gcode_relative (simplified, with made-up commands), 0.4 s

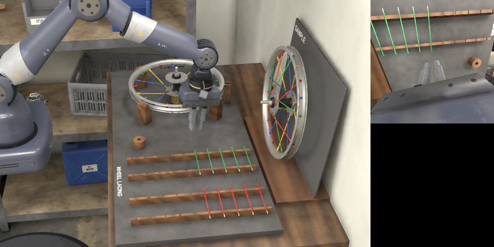R 601 -94 108, -11 -8 -99, -98 -16 13, 14. Base. Camera 334 -1432 1036, 14 82 -56, 98 -17 0

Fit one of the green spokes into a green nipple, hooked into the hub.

G91 G1 X-9.4 Y-72.4 Z-28.1 A-3.3 B0.3 C-9.9 S14.3
